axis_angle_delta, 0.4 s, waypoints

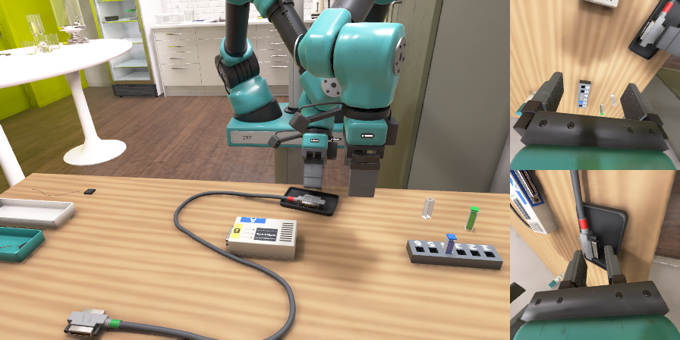R 587 71 44, 58 -4 -81, -81 6 -58, 31. L 738 142 156, 0 0 -100, -100 1 0, 94. Camera 1245 63 434, -86 -16 -48, -16 99 -5

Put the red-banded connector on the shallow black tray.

right position: -1.8 0.1 5.7; rotation: 0.71 0.70 0.09 0.3; gripper: 5.8
left position: 0.0 0.0 0.0
